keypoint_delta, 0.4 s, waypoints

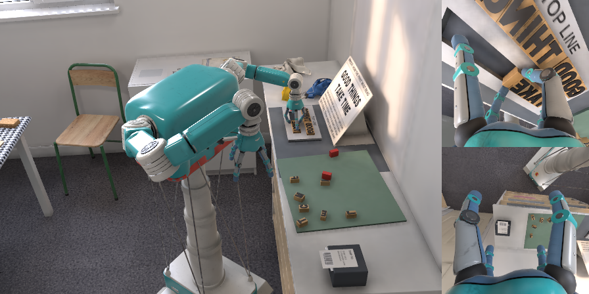R 25 850 1086, 0 100 0, 63 0 78, 126, tips 0 -73 123, 72 0 123, 0 72 123, -72 0 123. L 280 1257 1947, 0 100 -7, 100 0 -1, 35, tips 0 23 123, 88 0 115, 0 -26 124, -89 0 115. Base. Camera 1288, -4 58 81, 100 8 0

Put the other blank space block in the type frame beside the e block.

R500500500 L500482498510500500490500500t500506500i502500500m500495500r498500499 B500500500
